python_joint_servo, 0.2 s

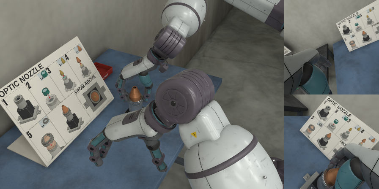R joints 147 25 -104 111 68 -76 89, 735 68 934, 0 1 -100, 100 2 0, 49, tips 21 23 153, 34 93 155, 9 93 154. L joints 84 73 -6 114 76 -101 25, 626 497 1097, 0 0 -100, -100 0 0, 119, tips 21 14 152, 30 -130 154, 6 -130 154. Torso joints 275. Base. Camera 465 975 1674, 21 -76 -61, -97 -24 -3
right.servo_j([2.557, 0.438, -1.809, 1.929, 1.186, -1.321, 1.556])
right.gripper.move(0.049)
right.move_thumb(0.021, 0.023, 0.153)
right.move_index(0.034, 0.093, 0.155)
right.move_middle(0.009, 0.093, 0.154)
left.servo_j([1.462, 1.273, -0.099, 1.983, 1.335, -1.766, 0.431])
left.gripper.move(0.119)
left.move_thumb(0.021, 0.014, 0.152)
left.move_index(0.030, -0.130, 0.154)
left.move_middle(0.006, -0.130, 0.154)
torso.move(0.275)
base.move(0.000, 0.000, 0.000)

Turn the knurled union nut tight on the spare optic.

right.servo_j([2.570, 0.370, -1.820, 1.892, 1.218, -1.475, 1.792])
right.gripper.move(0.034)
right.move_thumb(0.023, 0.051, 0.147)
right.move_index(0.032, 0.078, 0.152)
right.move_middle(0.009, 0.078, 0.151)
left.servo_j([1.457, 1.275, -0.096, 1.984, 1.335, -1.764, 0.431])
